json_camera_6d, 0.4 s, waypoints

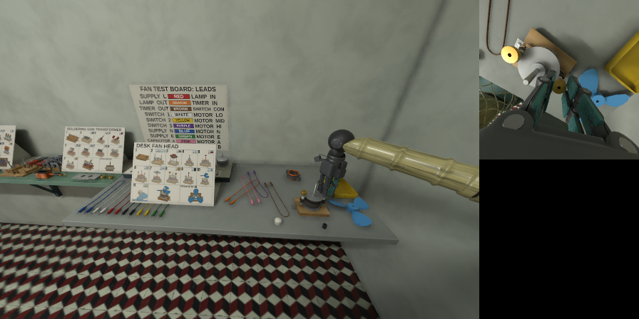R 384 135 710, 0 89 46, 96 -12 24, 23. Base. Camera 557, 0 -89 -46
{"arm": {"position": [0.384, 0.135, 0.710], "rotation": [-0.266, -0.439, 0.858, 0.964, -0.121, 0.236], "gripper": 0.023}, "base": [0.000, 0.000, 0.000]}

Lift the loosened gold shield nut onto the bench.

{"arm": {"position": [0.386, 0.134, 0.710], "rotation": [-0.896, -0.204, 0.393, 0.443, -0.407, 0.799], "gripper": 0.019}, "base": [0.000, 0.000, 0.000]}
